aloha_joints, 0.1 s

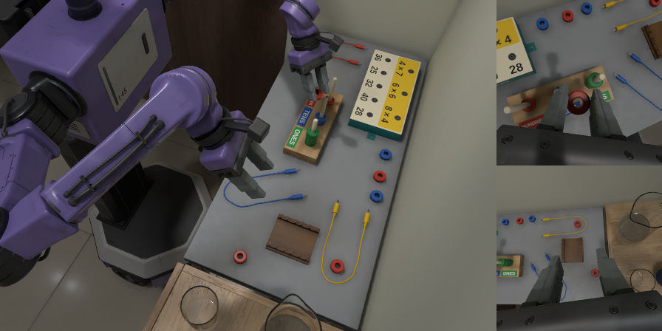R joints 114 59 97 116 53 106 17, 518 -202 355, 56 7 -83, 12 -99 0, 48. L joints 150 39 22 119 105 32 11, 529 191 175, 43 -26 -87, -52 -86 0, 32. Torso joints 721. Camera 630 -547 974, -19 49 -85, 93 38 1
[2.626, 0.682, 0.385, 2.073, 1.832, 0.563, 0.192, 0.34, 1.989, 1.027, 1.689, 2.019, 0.929, 1.848, 0.302, 0.51, 0.721]

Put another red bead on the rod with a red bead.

[2.658, 0.789, 0.291, 2.003, 1.842, 0.621, 0.057, 0.00, 1.989, 1.027, 1.689, 2.018, 0.929, 1.848, 0.301, 0.51, 0.721]
